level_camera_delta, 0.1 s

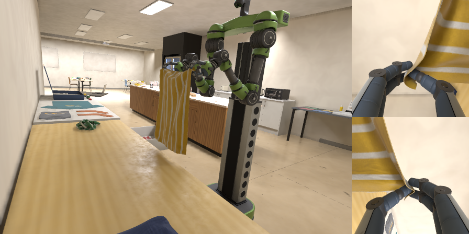R -79 -45 1366, -85 9 -52, -7 -100 -4, 0, tips 0 -5 142, 12 5 145, -12 3 144. L 79 -45 1110, -85 8 -52, 7 100 4, 0, tips 0 3 141, 12 -4 144, -12 -6 144. Base. Camera 1309, 2 21 98, 100 -7 0

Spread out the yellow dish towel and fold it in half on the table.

R499500500t500520488i500483491m500487493 L499500500500500500500t500483489i500514492m500514493 B500500500
